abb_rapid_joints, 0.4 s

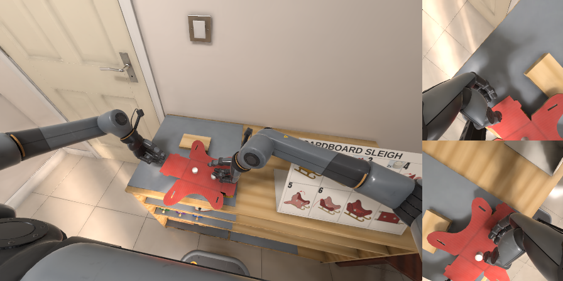R joints 50 48 -65 107 -108 61 -17, 434 54 113, 13 87 -47, -7 -46 -88, 28, tips 17 24 124, 26 69 125, 6 67 124, -13 40 66. L joints 31 82 -59 87 -65 63 -101, 466 286 84, -14 -87 -47, -7 -46 88, 30, tips 17 -24 123, 26 -70 125, 6 -70 125, -13 -40 67. Torso joints 639. Base. Head 10 50. Camera 125 13 649, 63 11 -77, 17 -99 0
T_ROB_R: MoveAbsJ [49.6,48.0,-65.2,107.4,-108.2,60.6,-17.3], vmax, fine, tool0;
T_ROB_R: g_MoveTo 27.5;
T_ROB_R: Set_thumb [17.1,23.9,123.8];
T_ROB_R: Set_index [25.6,69.4,124.6];
T_ROB_R: Set_middle [5.6,66.5,123.7];
T_ROB_R: Set_ring [-13.1,40.3,66.5];
T_ROB_L: MoveAbsJ [31.3,82.3,-58.7,87.2,-64.7,62.7,-100.8], vmax, fine, tool0;
T_ROB_L: g_MoveTo 29.5;
T_ROB_L: Set_thumb [16.8,-23.9,123.4];
T_ROB_L: Set_index [25.6,-69.7,125.1];
T_ROB_L: Set_middle [5.6,-70.1,124.9];
T_ROB_L: Set_ring [-13.1,-40.0,66.7];
Set_torso [638.5];
Set_base [0.0,0.0,0.0];
Set_head [9.9,50.1];

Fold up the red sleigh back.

T_ROB_R: MoveAbsJ [49.4,47.9,-65.3,107.1,-108.3,60.3,-17.5], vmax, fine, tool0;
T_ROB_R: g_MoveTo 32.6;
T_ROB_R: Set_thumb [17.1,23.8,123.8];
T_ROB_R: Set_index [25.2,69.7,124.6];
T_ROB_R: Set_middle [5.6,77.0,125.8];
T_ROB_R: Set_ring [-13.3,39.9,66.2];
T_ROB_L: MoveAbsJ [31.7,80.3,-59.7,90.5,-68.1,60.1,-95.5], vmax, fine, tool0;
T_ROB_L: g_MoveTo 29.9;
T_ROB_L: Set_thumb [17.1,-23.1,123.9];
T_ROB_L: Set_index [26.0,-70.2,125.1];
T_ROB_L: Set_middle [5.6,-70.9,124.9];
T_ROB_L: Set_ring [-13.1,-40.0,66.8];
Set_head [9.9,49.9];
